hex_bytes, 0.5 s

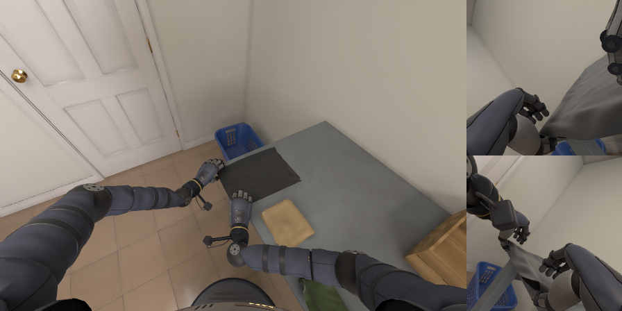R 17 695 342, 5 71 70, 6 -70 71, 33, tips 15 22 125, 21 70 125, 4 70 125, -13 70 122, -28 73 109. L -56 696 487, 43 70 58, -41 72 -56, 34, tips 15 -21 124, 21 -70 125, 4 -71 125, -12 -70 122, -27 -74 109. Base. Head 0 50. Camera 712, 0 77 64, 100 0 0

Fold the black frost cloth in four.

7C17E97E88257FB7FDD8180385E80180079F8008007998018007998007FE78880081D7FA7FB7D480A7F6D4880179E8017FF8528008008528008008688007FE869801800800800800800
